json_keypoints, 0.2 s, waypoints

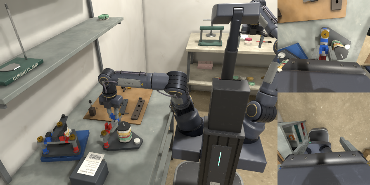R 417 -153 311, 0 0 -100, 0 -100 0, 110. L -167 526 131, 0 0 -100, -14 -99 0, 27. Base. Camera -953 124 799, 81 26 -53, 27 -96 -7
{"right": {"points": [417.4, -152.9, 431.4, 417.3, -87.9, 311.4, 417.2, -217.9, 311.4]}, "left": {"points": [-167.0, 526.2, 251.0, -170.4, 503.1, 131.0, -163.9, 549.7, 131.0]}, "base": [0.0, 0.0, 0.000]}

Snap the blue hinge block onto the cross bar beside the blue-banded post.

{"right": {"points": [417.3, -153.5, 430.9, 417.2, -88.5, 311.0, 417.2, -218.5, 310.9]}, "left": {"points": [-167.4, 526.4, 250.2, -170.0, 508.7, 130.2, -165.1, 544.5, 130.2]}, "base": [0.1, 0.1, -0.001]}
